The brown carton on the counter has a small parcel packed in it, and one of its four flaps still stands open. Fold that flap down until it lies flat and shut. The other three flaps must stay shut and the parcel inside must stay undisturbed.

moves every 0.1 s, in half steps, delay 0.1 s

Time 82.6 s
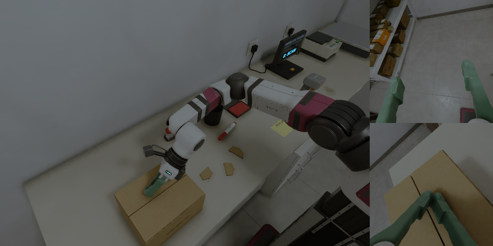C546 R478658325444572459505552585000e546606392 L628589200462563433416506554100e705551218

R500460500502500498540
R499432490500500500540
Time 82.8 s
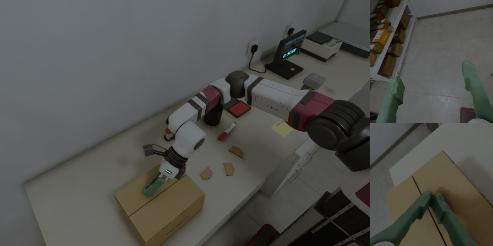C546 R478657325444573460505551586000e546605392 L628589200462563433416506554100e705551218

R502416476500500500540
R505410460500500500540
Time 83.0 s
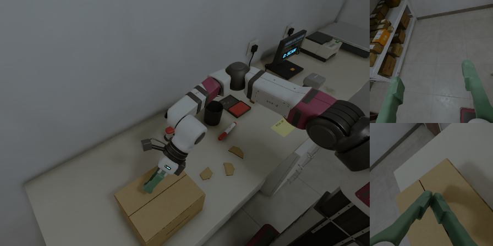C546 R478648323444573460505551586002e544597392 L628588200462563433416506554100e705551218

R506414450500500500540
R504424446500500500540
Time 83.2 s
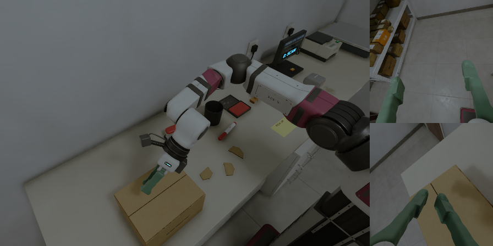C546 R479638319444573460505551586018e542589390 L628589200462563433416506554100e705551218

R502440448498500500540
R500466468498500500540
